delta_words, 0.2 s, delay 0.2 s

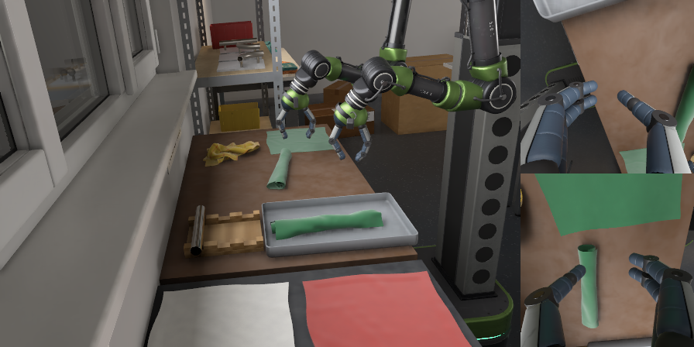R 89 484 1465, 1 100 0, 100 -1 -1, 61, tips 0 -40 145, 12 39 146, -12 39 146. L 222 472 1207, 0 100 0, -96 0 28, 28, tips 0 23 145, 12 -22 147, -12 -22 147. Base. Camera 1370, -3 39 92, 100 7 0

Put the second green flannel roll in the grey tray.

R left 34 down 3 near 59 cw 5 open 1t500500500i500500500m500500500 L right 0 open 1t500500500i500501500m500500500 B500500500
